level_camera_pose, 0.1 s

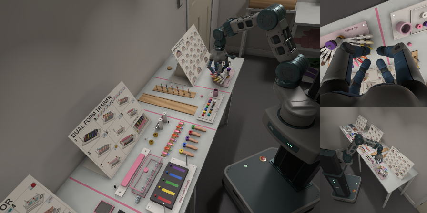R 292 815 1177, 0 100 1, -100 0 -2, 28, tips 0 -24 157, 24 0 158, 0 23 157, -24 0 157. Base. Camera 1721, -7 68 73, 99 10 0
R573704544500600501400500498028t500500500i500500500m500500500r500500500 B500500500

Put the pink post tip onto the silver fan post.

R564705536500600500401500489029
